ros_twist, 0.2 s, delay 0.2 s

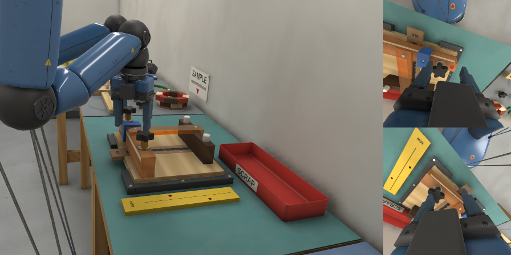R 291 -93 1031, 4 2 -100, -69 72 -1, 68. L 339 132 1031, 5 -1 -100, 9 100 -1, 68. Base. Camera -47 -860 1326, 53 78 -33, 84 -53 10

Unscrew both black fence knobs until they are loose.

right_twist: {linear: {x: 0.000, y: 0.000, z: 0.000}, angular: {x: 0.00, y: 0.00, z: 0.00}}
right_gripper: {position: 0.068}
left_twist: {linear: {x: 0.000, y: 0.000, z: 0.000}, angular: {x: 0.00, y: 0.00, z: 0.00}}
left_gripper: {position: 0.068}
cmd_vel: {linear: {x: 0.040, y: -0.033}, angular: {z: 0.02}}
